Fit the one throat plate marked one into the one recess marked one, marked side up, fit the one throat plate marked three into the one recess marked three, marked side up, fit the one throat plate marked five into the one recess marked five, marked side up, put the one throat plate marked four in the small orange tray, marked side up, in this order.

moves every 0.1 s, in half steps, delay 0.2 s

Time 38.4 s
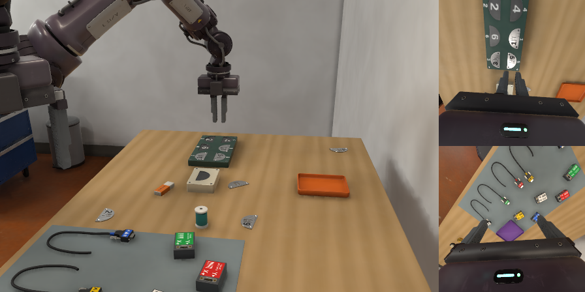C522 R442550355500600500575500566110e356468362 L499590531500600500599500484014e466490467

B484518488
B479525484
B473532481
B468538477
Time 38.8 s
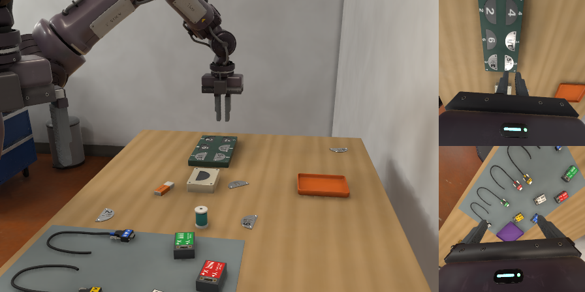C522 R441550361500600500578500563110e356468371 L503590536500600500598500481014e469491473

B465543474
B462546471
B460549469
B458551468
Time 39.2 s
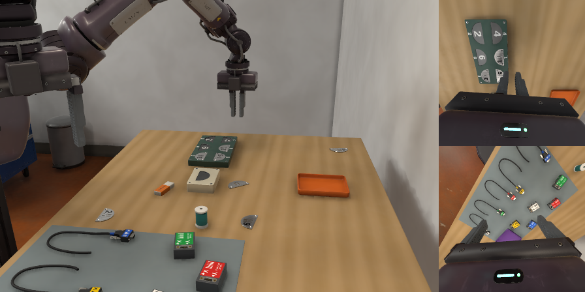C522 R440550381500600500583500556110e356468395 L518590549500600500596500472014e477491487

B457552468
B457552468
B458551468
B461548470
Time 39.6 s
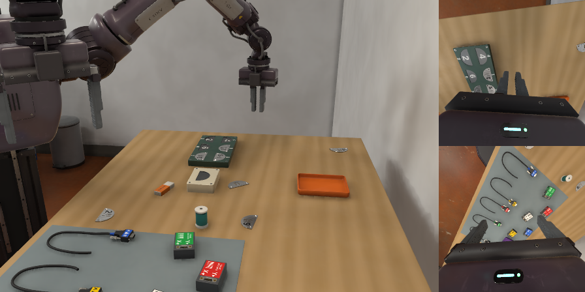C522 R440549402500600500588500547110e358468424 L535590562500600500593500463014e488490504

B464544472
B467539475
B472534479
L494496500 B477528483
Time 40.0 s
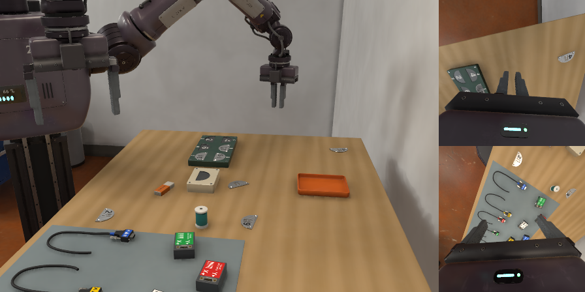C522 R442550417500600500591500541110e362468449 L549590569500600500590500456014e498490517

B482521486
B488514491
B494507496
hold
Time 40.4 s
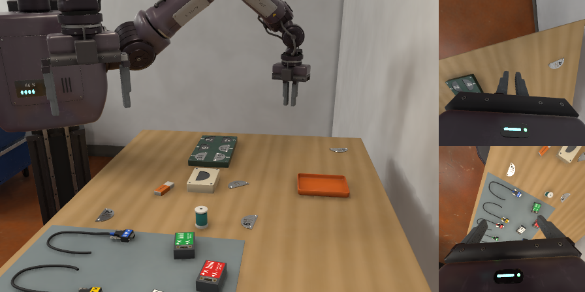C522 R444549427500600500593500537110e365468461 L557590574500600500588500452014e504490523

hold
hold
hold
hold
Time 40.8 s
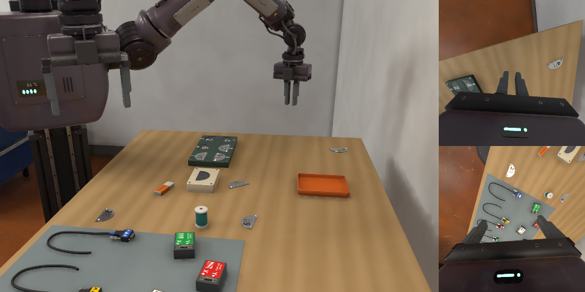C522 R444550426500600500593500537110e366468461 L557590573500600500588500452014e505490523

hold
hold
hold
L508502494
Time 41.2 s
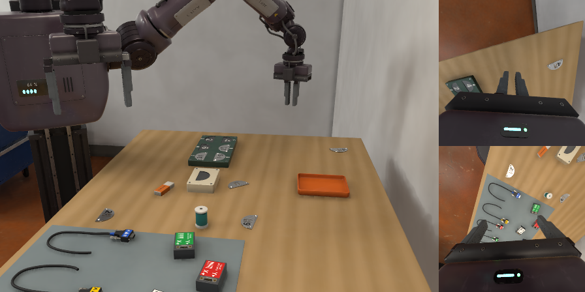C522 R444550427500600500593500537110e366468462 L557590574500600500588500452014e505490524

L520508487500504500538
L529514483500514500500
L538516479500526500500
L551522470500540500500
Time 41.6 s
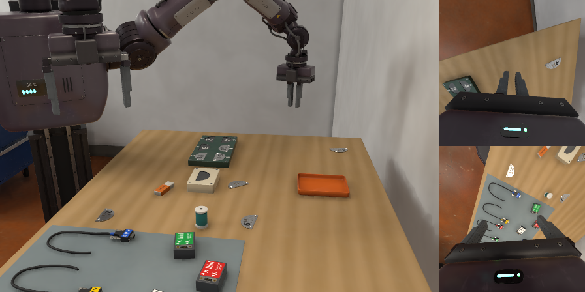C522 R444550427500600500593500537110e366468462 L562593570500600500584500446014e506492524

L561526462500550498500
L571530458500554498500
L575532455500556500500
L574534453498558500500
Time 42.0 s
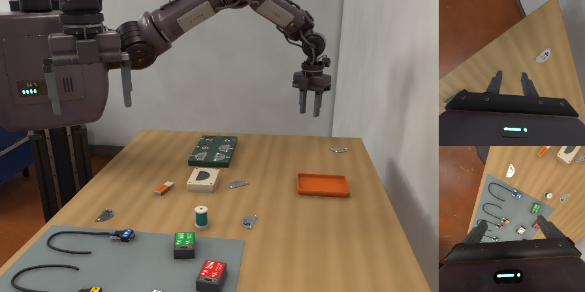C522 R444550427500600500593500537110e366468462 L575598563500600500562500422052e511501526

R497498503 L571538456498558500500
L556542467500550498500
L539546477500542498500
L520542487499534498500
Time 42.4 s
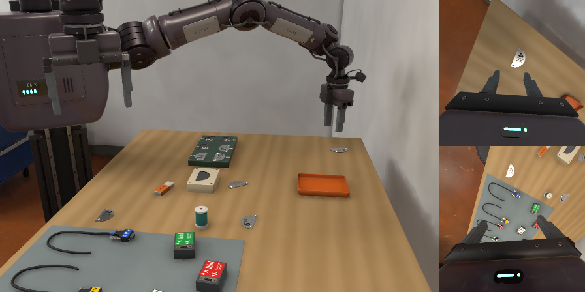C522 R444549427500600500593500537110e366468462 L590607554499600500524500403052e516516532

L505534497499524498500
L498518500500512498500
L496504501500504500500
hold
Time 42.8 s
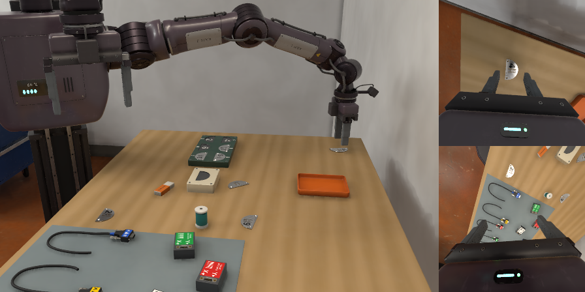C522 R444549427500600500593500537110e365467462 L594615552500600500505500400052e518524534

hold
hold
hold
L492496498
hold
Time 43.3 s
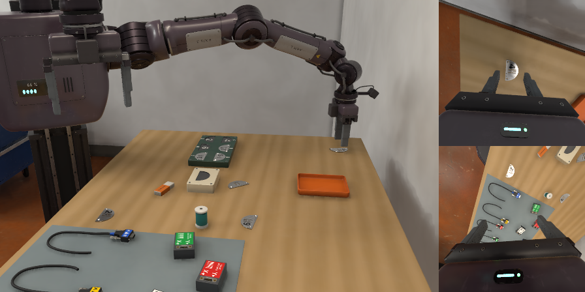C522 R444550427500600500593500537110e366468462 L594615552500600500505500400052e518524535

L494496500
hold
hold
hold
L496512501500502498490
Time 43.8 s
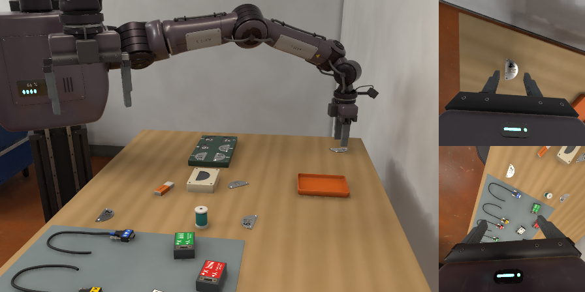C522 R444550427500600500593500537110e366468462 L593615552500600500505500400052e518524534

L496526501
L496526501
L495520503
L496512501
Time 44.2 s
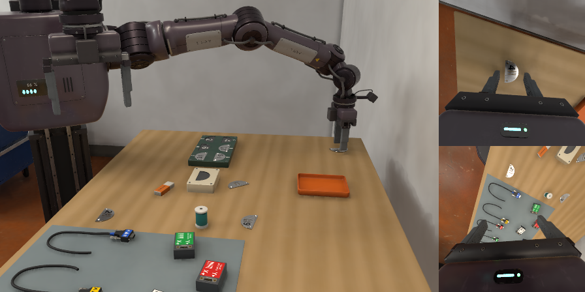C522 R444550427500600500593500537110e366468462 L593620552500600500504500400042e518526534

L496504501
L496500501
hold
hold
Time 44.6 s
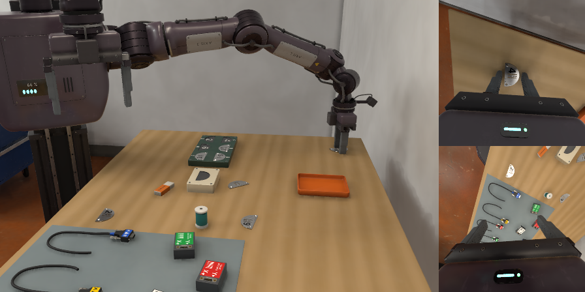C522 R444549427500600500593500537110e366467462 L593622552500600500504500400042e518527534

hold
L494498500500500500484
hold
hold
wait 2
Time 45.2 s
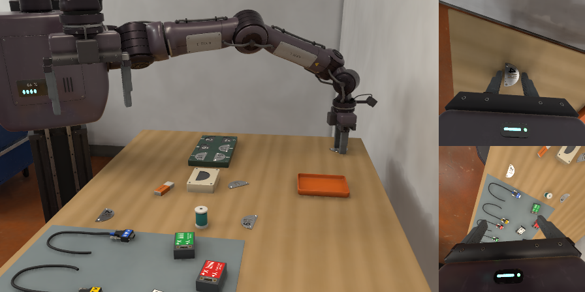C522 R444550427500600500593500537110e366468462 L593622552500600500504500400031e518527534

hold
L496490501500500500494
L496472501
L492450492
L487432480
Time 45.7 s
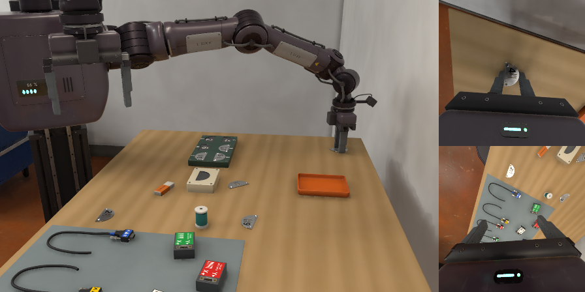C522 R444550427500600500593500537110e366468462 L593620552500600500504500400031e518526534

L476432459
L466452433
L458476415
L455490408
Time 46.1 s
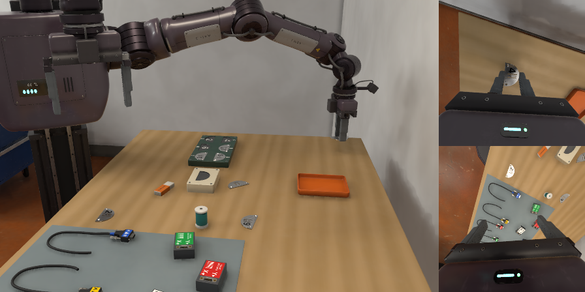C522 R444549427500600500593500537110e366468462 L590608545501600500504500400031e516514523

L455496408
L457498410
L455498410
L455498410
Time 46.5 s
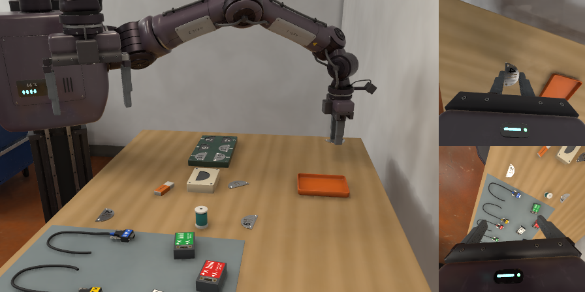C522 R444550427500600500593500537110e366468462 L581606525500600500504500400031e510506503

L455498408
L457498409
L460500415
L465506427
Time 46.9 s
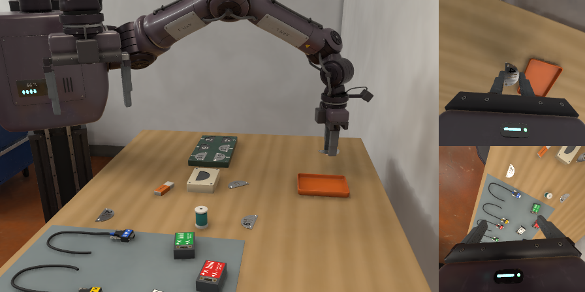C522 R444550427500600500593500537110e366467462 L572606505500600500504500400031e502502490

L473516445
L482526466
L491522485
L497510497
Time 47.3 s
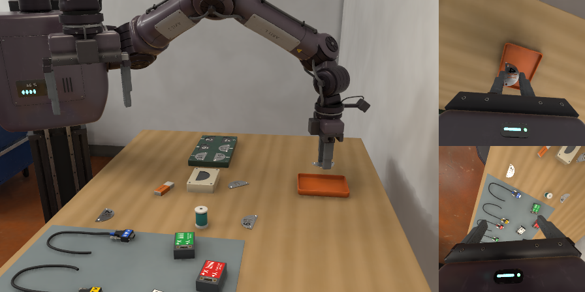C522 R444550427500600500593500537110e366467462 L565609490500600500504500400031e497503483

hold
L496496501
hold
hold
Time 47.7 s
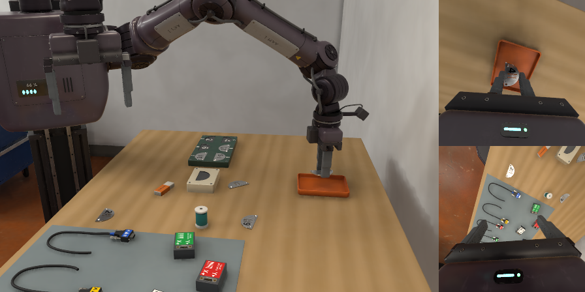C522 R444550427500600500593500537110e366467462 L565612489500600500504500400031e497503482

hold
L501498502
hold
hold
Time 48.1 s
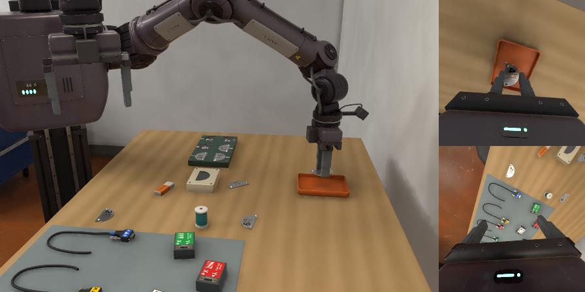C522 R444549427500600500593500537110e366467462 L565612489500600500504500400031e498504483

hold
L496516501
L496532501
L498536501
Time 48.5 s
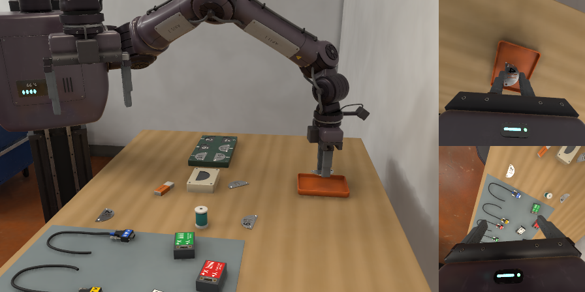C522 R444549427500600500593500537110e366467462 L565612489500600500504500400031e498505482

L500528502
L498520501
L498510501
L498504501
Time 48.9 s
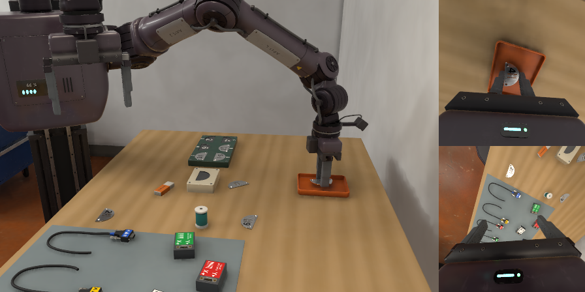C522 R444550427500600500593500537110e366467462 L565620489500600500504500400031e500509482

hold
hold
hold
L496498501
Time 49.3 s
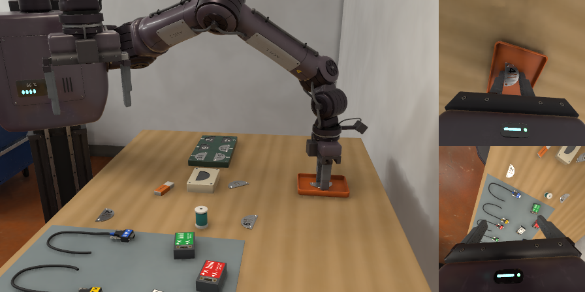C522 R444549427500600500593500537110e366467462 L565621489500600500504500400031e500509482

L496496501500500500510
hold
hold
hold
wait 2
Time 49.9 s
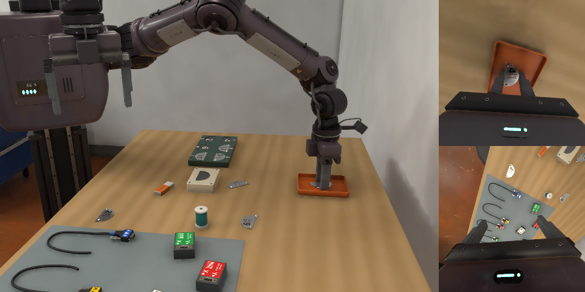C522 R444550427500600500593500537110e366467462 L565621489500600500504500400041e500509482

L498494500
L498480500
L498462501
L498438501
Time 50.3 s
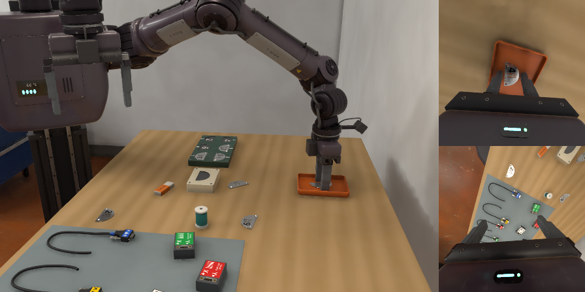C522 R444550427500600500593500537110e366467462 L565620489500600500504500400041e500508482

L498420501
L496416501
L498422501
L498438501
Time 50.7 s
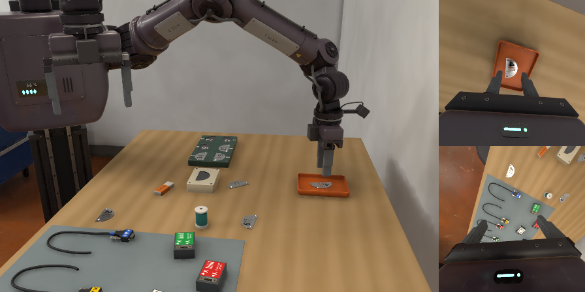C522 R444549427500600500593500537110e366467462 L565606489500600500504500400041e495499483

L498454501500500500500
L498476501
L498490501
hold
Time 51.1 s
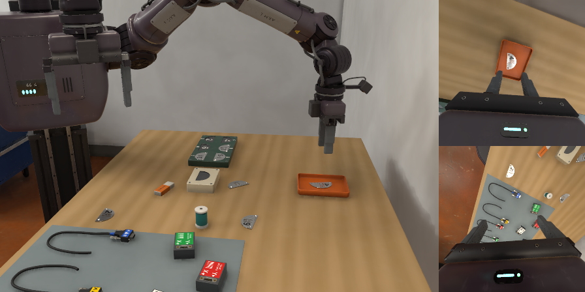C522 R444550427500600500593500537110e366468462 L565594489500600500504500400041e493494485

hold
hold
hold
hold
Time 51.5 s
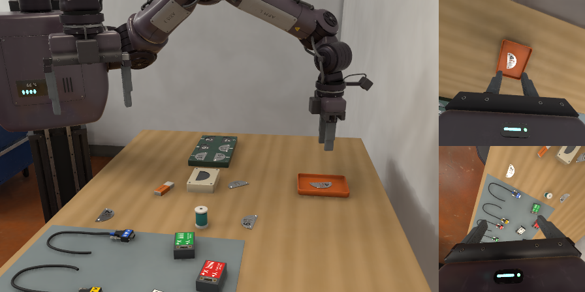C522 R444550427500600500593500537110e366467462 L565593489500600500504500400041e493494485

hold
hold
hold
hold
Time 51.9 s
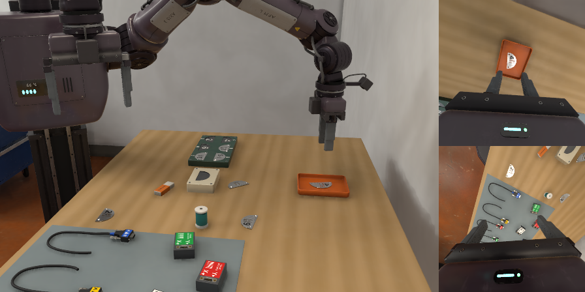C522 R444550427500600500593500537110e366467462 L565593489500600500504500400041e493494485

done
